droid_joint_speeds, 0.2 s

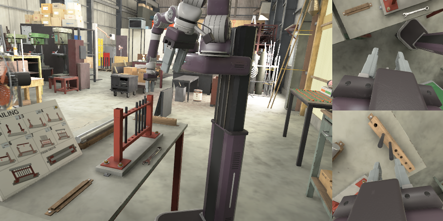R joints 69 47 38 78 2 17 -11, 204 -554 238, 1 0 -100, -86 -51 -1, 32. L joints 55 3 42 97 25 50 -131, 296 399 473, 18 -30 -94, -85 -52 0, 42. Torso joints 961. Base. Camera 490 1165 527, -23 -94 -24, -97 22 5

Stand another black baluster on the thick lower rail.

[0.07, 0.22, -0.03, -0.18, 0.00, -0.01, -0.04, 0.66, 0.00, 0.00, 0.00, 0.00, 0.00, 0.00, 0.00, 0.55, 0.000, 0.000, 0.000, 0.00]
